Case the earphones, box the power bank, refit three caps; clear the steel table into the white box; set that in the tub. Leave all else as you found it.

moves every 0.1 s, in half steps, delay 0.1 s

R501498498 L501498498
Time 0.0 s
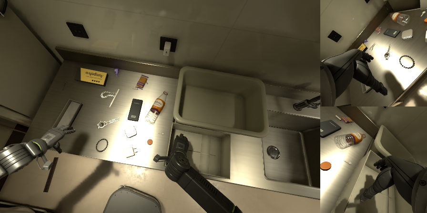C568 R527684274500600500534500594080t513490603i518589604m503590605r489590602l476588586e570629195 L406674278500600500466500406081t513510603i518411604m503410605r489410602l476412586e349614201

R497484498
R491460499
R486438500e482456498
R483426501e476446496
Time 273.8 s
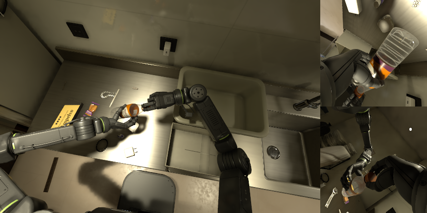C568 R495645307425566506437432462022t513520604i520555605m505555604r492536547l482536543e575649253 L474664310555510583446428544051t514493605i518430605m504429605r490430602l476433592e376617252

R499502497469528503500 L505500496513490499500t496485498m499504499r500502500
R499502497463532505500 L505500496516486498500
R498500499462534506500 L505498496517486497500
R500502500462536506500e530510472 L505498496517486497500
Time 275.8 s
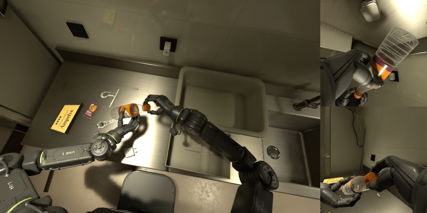C568 R495645308424565508470454584023t511520604i519555605m506555605r492536547l482536543e593647241 L474665310521470593437423489051t513493604i518430605m503430605r490430602l476433592e382644246

R498502499461536505500t505525492 L504498498517486497500
R498502499461536505500 L504498498517486497500
R498502496461536505500 L504498498517486497500
R498502496462534503500 L506498499517486499500
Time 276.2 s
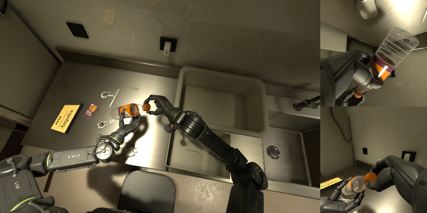C568 R495645308424565509488473596023t512520605i519555605m506555605r492536547l482536543e588652241 L474665310514462591437426478051t512493604i518430605m503430605r490430602l476433592e385649245

R498502496462534503500 L506498499517486499500
R498500496461534505500e473502523 L506498499517486499500
R498500496461534505500 L506498499516486498500
R498502496461534505500e480484530 L506498499517486497500
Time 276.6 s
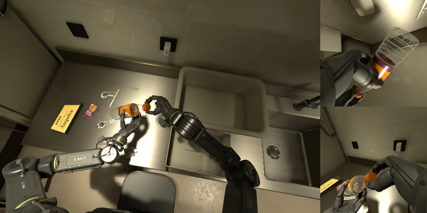C568 R495646308425565509505492600023t512520605i519555605m506555605r492536547l482536543e584654243 L474665310507454589438428468051t512493604i518430605m503430605r490430602l476433592e388653245

R496502495462534503500e488468536 L504498501517484497500
R496502495462534503500e498452539 L506498499518486498500
R498502496462534503500e503442543 L506498499517486499500
R498500496461534505500e503436543 L506498499517486499500e527524503
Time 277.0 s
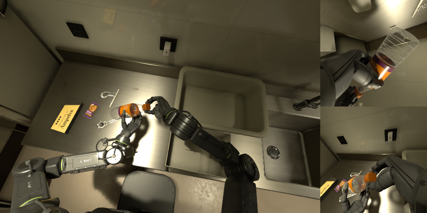C568 R495646308425565509526516595023t512520605i519555605m506555605r492536547l482536543e583647250 L474665310499446584440433456051t512493604i518430605m503430605r490430602l476433592e393658244

R498502496461534505500e501434542 L506498499516486498500
R498502496461534505500e500430540 L504498501516486498500
R498502496461534505500e501422539 L506498499516486498500
R498502496462534503500e499412538 L504498498516486498500
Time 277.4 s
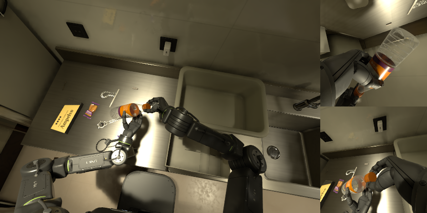C568 R495646308425565510542536583023t512520605i519555605m506555605r492536547l482536543e583636256 L474665310492439579444438446051t512494604i518430605m503430605r490430602l476433592e396662244

R498500496462534503500e498408535 L504498498516486498500
R499500494461534505500e495412530 L506498499516486498500e533528490
R498502496461534505500e490418527 L506498499518486498500
R498500496461534505500t505526491e487426523 L506498499518486498500t497485499e534530484
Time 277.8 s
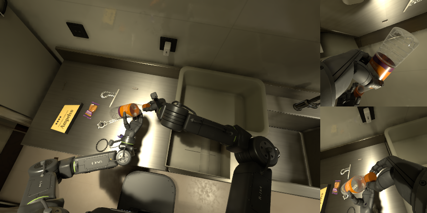C568 R495646308425566510555553565023t512520605i519555605m506555605r492536547l482536543e583622261 L474665310486433572447443437051t512494604i518430605m503430605r490430602l476433592e401666243

R498500496469526503500 L504498498513488499500
L504498498
hold
hold
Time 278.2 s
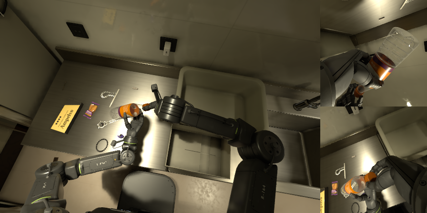C568 R495646308426566510561561551023t513520604i519555606m506555605r492536547l482536543e582616263 L474665310482429568450447431051t512494605i518430605m503430605r490430602l476433592e404668242

hold
R496502495487510501500e497474505 L502496497497504501500
R496502495476520503500e492452509 L502496497493508500500
R496500495466530504500e484440513 L501496496489512502500
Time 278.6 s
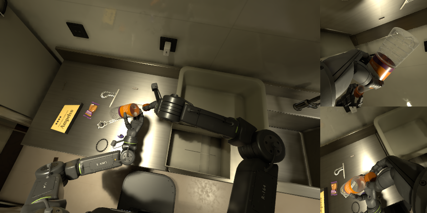C568 R495646308426566510562563547023t513520604i519555606m506556605r492536547l482536543e581615263 L474665310483429569450446432051t513494605i518430605m503430605r490430602l476433592e404668241

R495500497462534506500e480438513 L499496497487512501500e486488500
R495500497461534505500e476438511 L499494497487512501500
R497500498461534505500e478440507 L501496496487512501500
R498500496461534505500e474440507 L502496497486512503500
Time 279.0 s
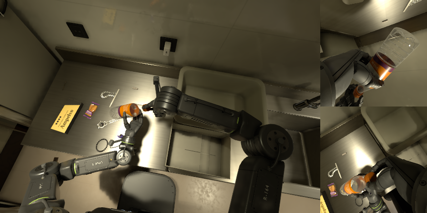C568 R495646308426567509567572518023t511520604i519555606m506556605r492536547l482536543e578603265 L474665310488435575446441441051t513494605i518430605m503430605r490430602l476433592e399665241

R498500496461536505500e471448507 L502496497486512503500
R498500496460536507500e470448506 L502494497487512501500
R497500498461534505500e471456505 L501494496487512501500
R497500498472524506500t509524492
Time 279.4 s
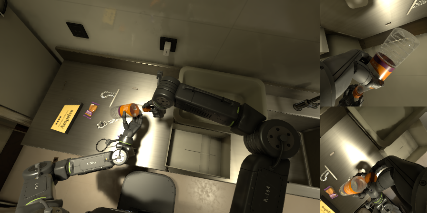C568 R495646308426567509566574489022t508521604i520555606m506557605r492536547l482536543e574594266 L474665310494442581442436450051t513494605i518430605m503430605r490430602l476433592e396662242

R497500498483514503500t511524491m499487495 L502496497
hold
hold
Rt512525491
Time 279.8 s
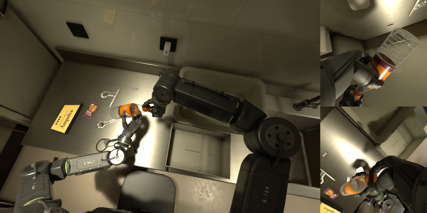C568 R495646308426567509565574480022t508521604i520555606m506557605r492536547l482536543e573592266 L474665310496444582442434452051t513494605i518430605m503430605r490430602l476433592e394662242

hold
hold
Rt513533486i498483494m498483493
Rt513535484i497482493
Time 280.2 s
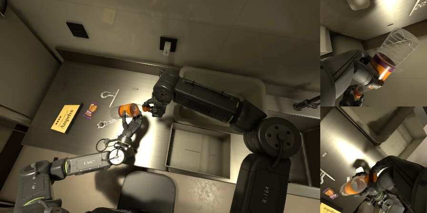C568 R495646308426567509565574480022t509521604i520555606m506557605r492536547l482536543e573592266 L474665310496444582442434452051t513494605i518430605m503430605r490430602l476433592e394661242

Rt513535484m499482492
Rt513535484i497481492
hold
hold
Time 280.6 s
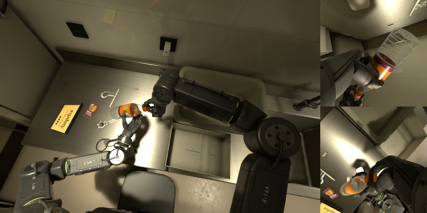C568 R495646308426567509565574480022t511521604i521554605m506556605r492536547l482536543e573592266 L474665310496444583442434453051t513494605i518430605m503430605r490430602l476433592e394661242

hold
L503498499513490499500
L504500501523482498500
Rt513536483 L506500502531474497500
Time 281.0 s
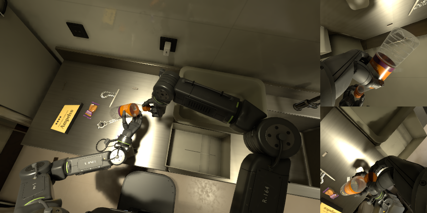C568 R495646308426567509565574480022t511520604i522553605m507556605r492536547l482536543e573592266 L474665310493440580443437447051t513494605i518430605m503430605r490430602l476433592e396663241

L507500500534472496500
L506500499527478496500e550538490
L505500496516486498500
L502498497
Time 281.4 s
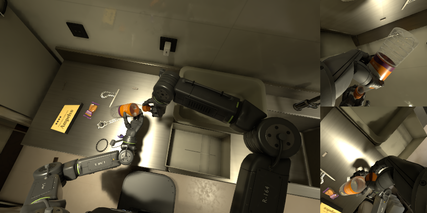C568 R495646308426567509565574480021t515521604i522552605m507556605r492536547l482536543e573592266 L475665310483430569449446433051t513494605i518430605m503430604r490431602l476433592e403669240

hold
hold
hold
R498500496489510502500e492492502
R499500494479520503500e483484503
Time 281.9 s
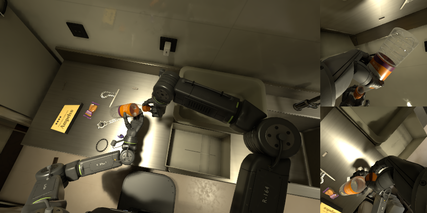C568 R495646308426567509565574481021t515521604i522552605m507556605r492536547l482536543e573592266 L474665310482429568450447432051t513494605i518430605m503430604r490431602l476433592e404669240

R498500496471526505500e479480503
R498500496469528503500e475482505
R497500498476520503500t493518491i498491497m498487495 Lt495484498m501503500r499502500
R499498497t491510497i498491498m499496500
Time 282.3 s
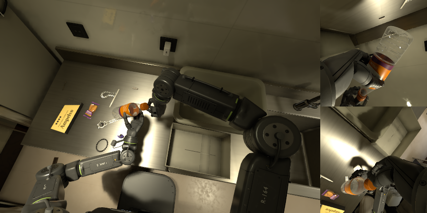C568 R495647307426567509560571464000t526542597i519544602m505542599r492536547l482536543e570589266 L475664310482429568450447431051t514494605i517429605m503430605r490431602l476433592e404670240

Rt491507499i498492498m500499502
Rt490502501i499494499m501503503r500500499l500500499
Rt490500501m501503503
Rt491505499i499492498m500500501
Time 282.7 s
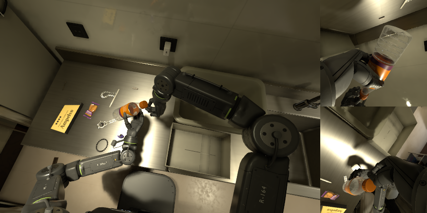C568 R495646307426567508558569457000t523541600i519545604m505540601r492536546l482536542e569589266 L475665310482429568450447431051t513494604i517429605m504430605r489432602l476433592e404670240

Rt493509496i498489496m500496499r500500501l500500501
Rt490494504i501497500m500501503r500498510l501497508
Rt490494504i501496500 Lt494484498r501502500
hold
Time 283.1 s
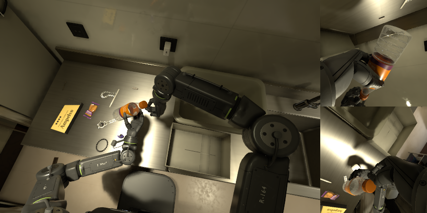C568 R495646308426567508558569457000t521539602i520546606m505540603r492534551l482533546e569589266 L474665310482429568450448431051t513494604i517429605m504430605r489432602l476433592e404670240

R501498498t493499501m500502501r500500502 L501498498500500500500
Rt497508497i498493497m500496498r500500499l500501500
Rt501517492i497489495m499491495r500500497l500500498 Lt499485499
Rt502522489i497487494m499489494l501500498
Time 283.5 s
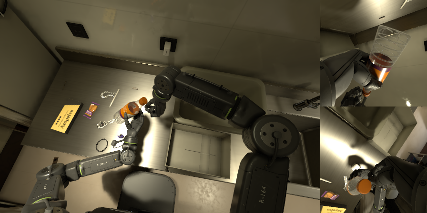C568 R495646308426567508558569457000t514536604i520543605m505541604r492534555l482533550e569589266 L475664310482429568450448431051t508493604i518430605m504429605r490432602l476433592e404670240

Rr500500498l501500498 Lt502485499r500502500
Rt502517491i496489495m500494496r500500498l501500498
R519494486t500503499i497497499m500501501r500500498l500500498e517486489 Lt504485499
R545488472t499493502i499502501m501505503r500500498l500500498e537462474
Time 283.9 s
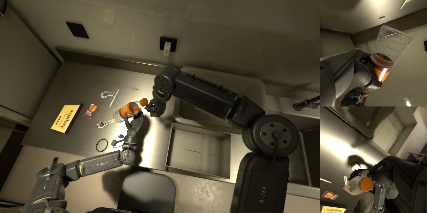C568 R495646308426567508558569457000t513546600i521538604m504534600r492534552l483533547e570588266 L475664310482429568450448431051t509494604i518430605m504430605r490431602l476433592e404670240

R566482462508482496500t499492503i499502501m501506504r500500498l500500498e543438461
R574480460518458491500m501505504l500501499e534422456
R573480462526436486500t498493502r500501499e524420453
R568484466530426484500i500499500m500506504e524436456 L499498497t502485499
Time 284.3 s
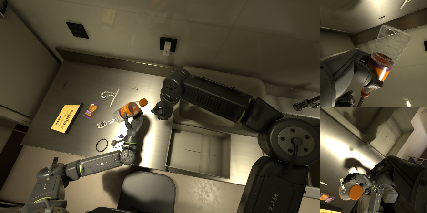C568 R505644302427569503564570469000t514543601i521542605m504534601r492534550l482533545e576577259 L475664310482429568450448431051t511494604i518430605m504430605r490432602l476433592e404669240

R566486469532420481500t497494501i501500500r500501501l500500501 L509504501488500489500
R568488470534418482500t497494501 L523514508472500477500
R568488470535418480500t497494501 L539522514454500465500
R568490470534418482500t497494501 L549528516442500454500t502484499i499509500m499504500
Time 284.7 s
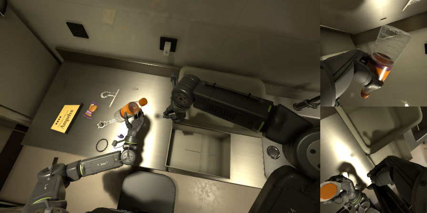C568 R516642297437576486575565513000t513542600i522541605m504533600r492535551l482534546e583571252 L476666311477436573446446436051t512494604i518430605m504430605r490432602l476433592e408672240

R566490472534418482500i501502501e553490453 L553530518435502450500
R565492474534418482500m500507505e556492448 L553530518434502447500
R564494473535418480500e563504445 L549532520434502447500
R565494471535418480500t496494501e570518441 L549534520433502446500
